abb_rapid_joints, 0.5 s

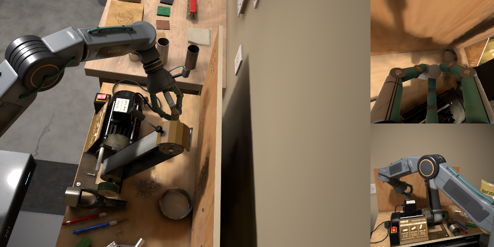R joints -45 49 62 -74 91 158, 626 317 181, 49 -51 -70, -62 -77 13, 27, tips 0 -21 146, 21 12 146, -17 9 146. Torso joints 558. Camera 604 -270 1015, 6 55 -83, 99 8 12
MoveAbsJ [-45.2,49.1,61.6,-74.2,91.3,158.2], vmax, fine, tool0;
g_MoveTo 27.2;
Set_thumb [0.0,-20.8,146.1];
Set_index [21.2,12.4,145.6];
Set_middle [-17.2,9.1,146.3];
Set_torso [557.5];

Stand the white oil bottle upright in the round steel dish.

MoveAbsJ [-45.4,28.3,83.8,-67.6,68.9,151.0], vmax, fine, tool0;
g_MoveTo 12.6;
Set_thumb [0.0,-12.5,142.8];
Set_index [16.0,6.7,143.5];
Set_middle [-8.8,1.7,142.0];
